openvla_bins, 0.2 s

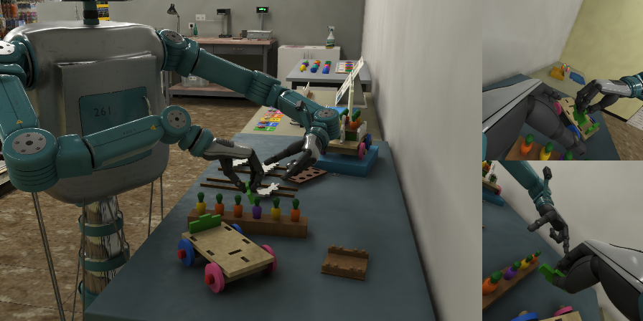R 17 57 1081, 33 87 36, 94 -31 -11, 3, tips 15 36 124, 24 54 126, 7 55 125. L 86 20 1132, -86 49 -14, -32 -31 90, 67, tips 15 9 124, 15 -103 125, 6 -43 74. Base. Camera 1403, 0 -95 -32

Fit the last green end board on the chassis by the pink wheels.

123 141 111 133 162 153 0 128 128 128 128 128 128 128 128 128 128 127 128 128 128 128 176 128 128 128 128 128 128 128 128 128 128 128 128
